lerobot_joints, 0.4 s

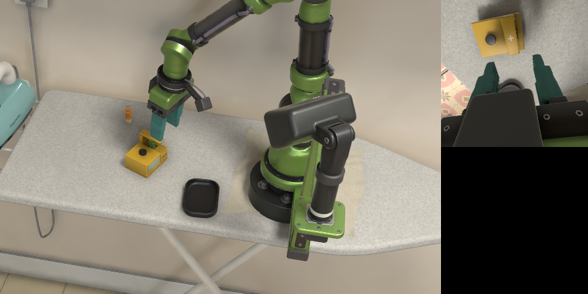R joints -8 -2 -13 137 -16 44 10, 281 -37 989, 11 -5 -99, -40 -92 0, 49. Camera 60 1154 2009, 6 -75 -66, -99 -15 8
{"j1.pos": -7.9, "j2.pos": -1.7, "j3.pos": -13.5, "j4.pos": 136.9, "j5.pos": -15.9, "j6.pos": 44.3, "j7.pos": 9.5, "grip.pos": 52}

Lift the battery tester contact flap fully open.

{"j1.pos": -7.9, "j2.pos": -1.5, "j3.pos": -13.6, "j4.pos": 136.8, "j5.pos": -15.7, "j6.pos": 44.3, "j7.pos": 9.2, "grip.pos": 33}
